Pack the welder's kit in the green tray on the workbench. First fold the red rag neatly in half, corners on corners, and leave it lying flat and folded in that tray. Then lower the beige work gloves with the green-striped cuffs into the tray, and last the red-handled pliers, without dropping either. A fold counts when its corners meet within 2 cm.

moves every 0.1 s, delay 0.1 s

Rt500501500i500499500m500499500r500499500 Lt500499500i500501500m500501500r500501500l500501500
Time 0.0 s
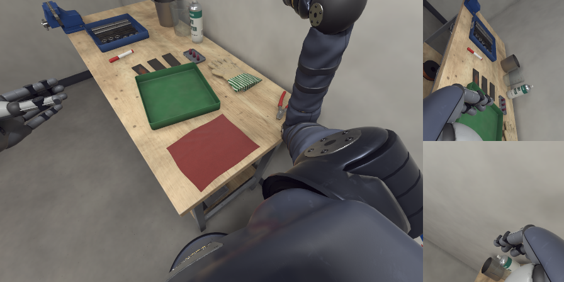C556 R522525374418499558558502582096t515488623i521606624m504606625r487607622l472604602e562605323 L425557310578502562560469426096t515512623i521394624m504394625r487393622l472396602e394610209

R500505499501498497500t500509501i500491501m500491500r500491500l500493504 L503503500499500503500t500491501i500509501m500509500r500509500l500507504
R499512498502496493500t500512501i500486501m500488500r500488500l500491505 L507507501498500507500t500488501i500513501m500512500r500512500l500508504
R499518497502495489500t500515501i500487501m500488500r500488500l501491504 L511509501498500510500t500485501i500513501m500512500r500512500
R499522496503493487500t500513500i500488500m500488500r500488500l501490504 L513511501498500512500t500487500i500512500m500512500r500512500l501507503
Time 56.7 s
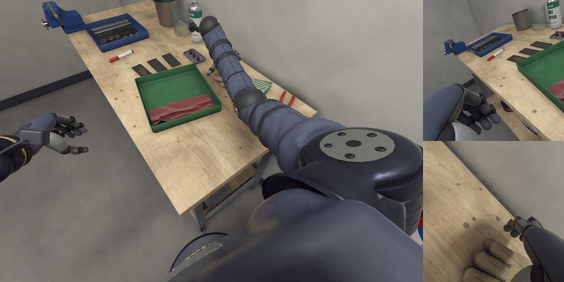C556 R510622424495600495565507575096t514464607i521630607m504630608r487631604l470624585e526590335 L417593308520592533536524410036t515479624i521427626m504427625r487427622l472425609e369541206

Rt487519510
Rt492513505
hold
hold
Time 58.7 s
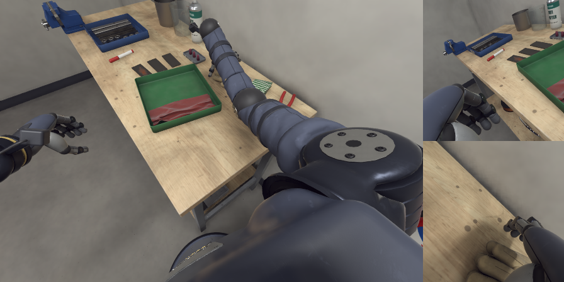C556 R509624427492600498568507573096t520484622i521630607m504630608r487631604l470624585e526590335 L417593308520592533536524410036t515479624i521427626m504427625r487427622l472425609e369541206

R500512500
R500510500
R500510499
R500509499
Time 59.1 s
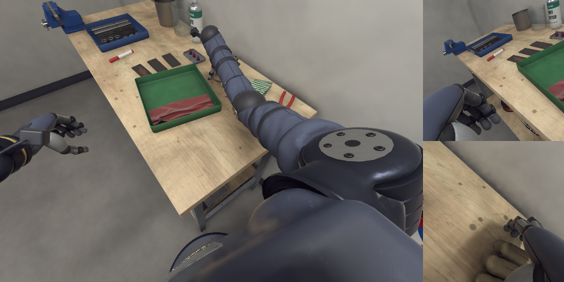C556 R509629427490600500568506573096t520484622i521630607m504630608r488631604l470624585e526592334 L417593308520592533536524410036t515479624i521427626m504427625r487427622l472425609e369541206

hold
R500502500
hold
Rt499502501
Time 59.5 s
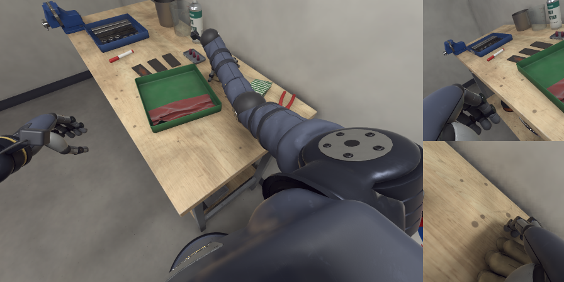C556 R509631428490600500568506573096t520483622i521630607m504630608r488632603l470624585e526592334 L417593308520592533536524410036t515479624i521427626m504427625r487427622l472425609e369541206

Rt503509503i502495506m500495507r497495506
Rt503516504r498495506
Rt498515503i501487508m499488507
Rt491514502i501485508m499484506r500496504
Rt489512502i500489505m500485505r501496504
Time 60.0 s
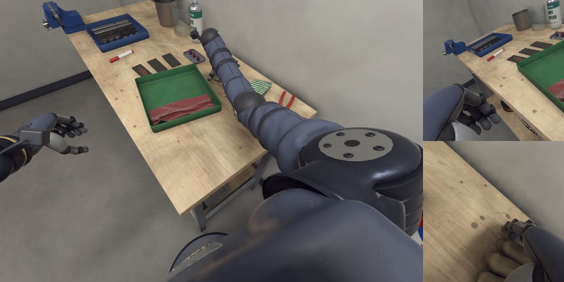C556 R509630428490600501568506573096t523486622i523626612m503627614r486632606l470624585e526592334 L417593308520592533536524410036t515479624i521427626m504427625r487427622l472425609e369541206

Rt498510503i499497502m500488504
Rt497509503i497501500r499498502
Rt498507502i497500500r499497503
Rt500505501i497497501r499496503
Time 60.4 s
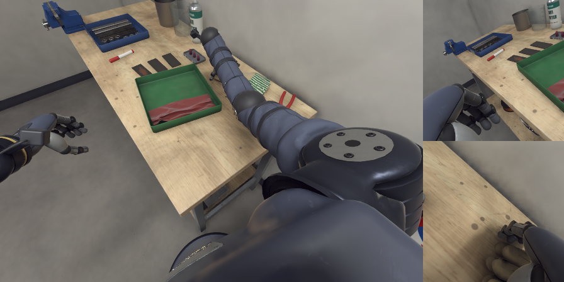C556 R509630428490600501568506573096t517493623i523618616m504621616r486629609l470624585e526592334 L417593308520592533536524410036t515479624i521427626m504427625r487427622l472425609e369541206

Rt502504501i497498501r500496503
hold
hold
R500504498
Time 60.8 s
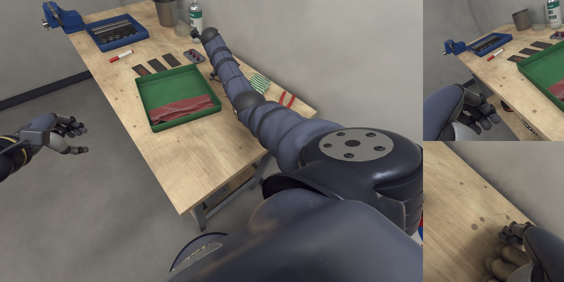C556 R509630428491600501568506573096t518494623i521618616m503620617r486627611l470624585e526592334 L417593308520592533536524410036t515479624i521427626m504427625r487427622l472425609e369541206

R500502498500501499500
R500501498t515503500
R499500497t518503500
R499499498t516503499i499497501
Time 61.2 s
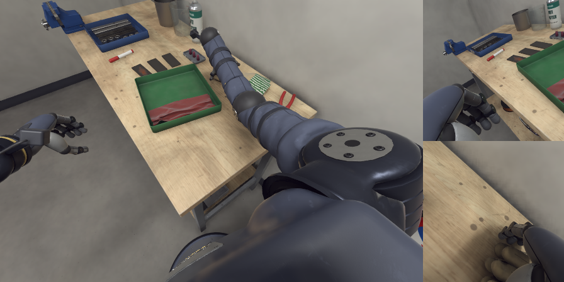C556 R509630428492600501568505573096t522494624i521617617m503619617r486626612l470624585e526592334 L417593308520592533536524410036t515479624i521427626m504427625r487427622l472425609e369541206

R499498499501500500500t507502500i500494503m501496501r500499501
R499498500t494501501i501492503m502497501
R500498500501501499500t483501502i502492503m503498501
hold
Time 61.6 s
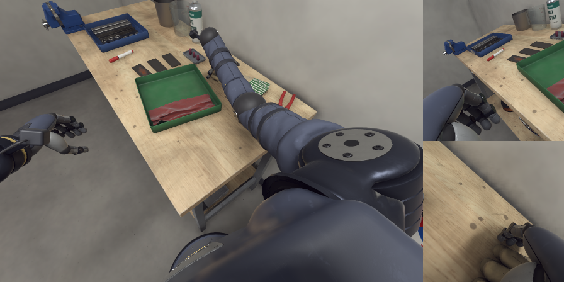C556 R509629427492600502568504573096t533493623i521611619m504616618r486624613l470624585e526593334 L417593308520592533536524410036t515479624i521427626m504427625r487427622l472425609e369541206

R500499500501500499500t493504502i501494502m500495502
Rt503506501m499490502
R501499500t506507501m498490502
Rt506506501i500496501m498493502
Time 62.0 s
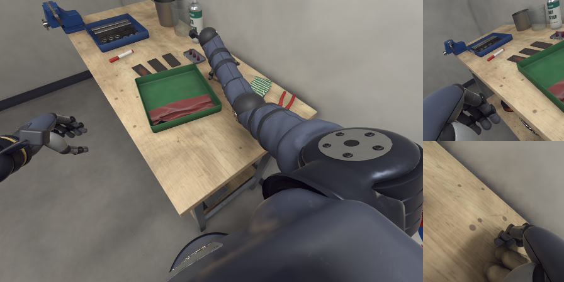C556 R509628427493600503569503573096t525494624i523604621m504613619r486624613l470624585e526593333 L417593308520592533536524410036t515479624i521427626m504427625r487427622l472425609e369541206

Rt503504501m498497501
hold
hold
R500498500
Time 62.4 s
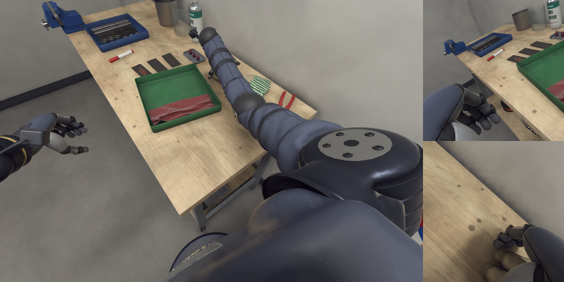C556 R509628427493600503568503573096t528496625i523602622m503612620r486624613l470624585e526593333 L417593308520592533536524410036t515479624i521427626m504427625r487427622l472425609e369541206

R500496500
R499493500
R500491499
R500489499t498504501
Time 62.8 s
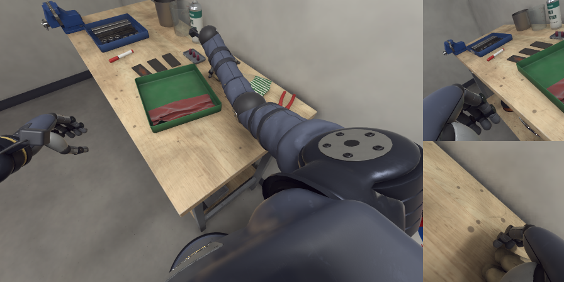C556 R509627427493600503568503573094t529497625i523601622m502611620r486624613l470624585e526593334 L417593308520592533536524410036t515479624i521427626m504427625r487427622l472425609e369541206

R500488500t495507501m500495501
R500487500t495509500m500492501
R500488500t496509500m500491501
R501492500m500491501
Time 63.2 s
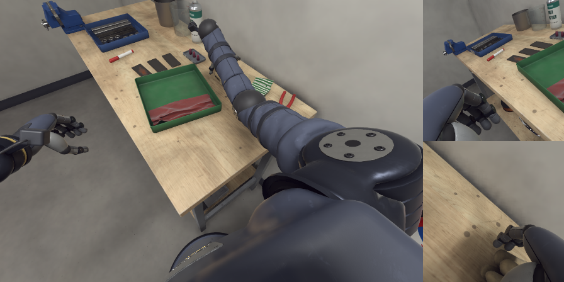C556 R509622427493600503569503573088t525502626i523601622m502607620r486624613l470624585e525591334 L417593308520592533536524410036t515479624i521427626m504427625r487427622l472425609e369541206

Rt499505500m500492501
R500501500t500503500m500493501
hold
R500500500m499496500
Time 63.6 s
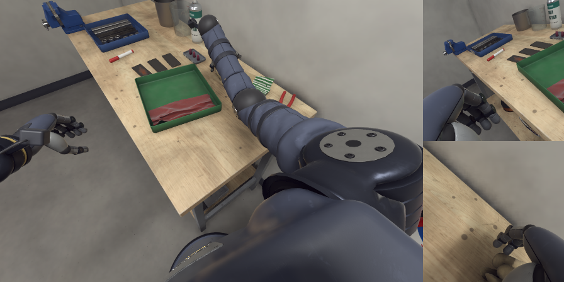C556 R509619427493600503569502573080t524506625i523601622m502601621r486624613l470624585e525591335 L417593308520592533536524410036t515479624i521427626m504427625r487427622l472425609e369541206

R500494498502499502500
R501487497503498504500
R501481497504497505500t499504500m500496500
R501478497505496506500t497505499m500496500
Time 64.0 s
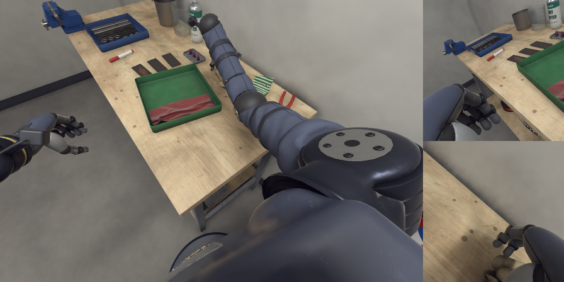C556 R509617427490599505567502574077t524508625i523601622m501597621r486624613l470624585e527592334 L417593308520592533536524410036t515479624i521427626m504427625r487427622l472425609e369541206

R501476496506496506500
R500476496506496506500t498503499
R500476496506496507500
R500476496505496507500
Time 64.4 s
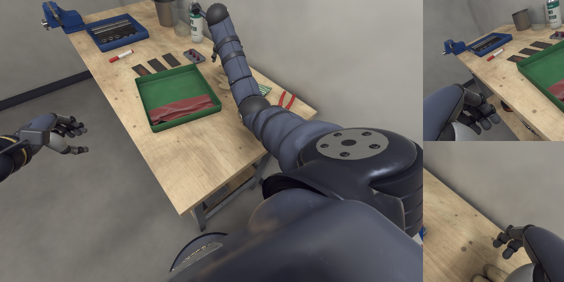C556 R508606425481597513562501578069t521513624i523601622m501593621r486624613l470624585e530596333 L417593308520592533536524410036t515479624i521427626m504427625r487427622l472425609e369541206

R500476496505496506500
R501478496505496506500
R501481497505496505500
R501484498504497504500
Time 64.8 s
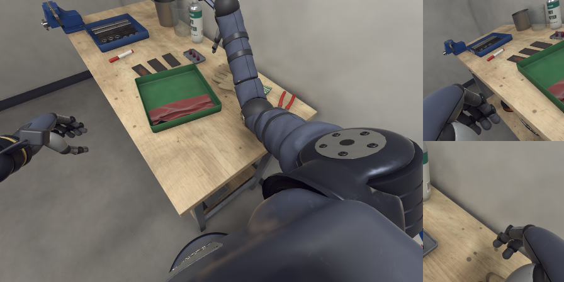C556 R508595424469593520557500582069t521514624i523601622m501593621r486624613l470624585e532597332 L417593308520592533536524410036t515479624i521427626m504427625r487427622l472425609e369541206

R500491498502498503500
hold
hold
hold
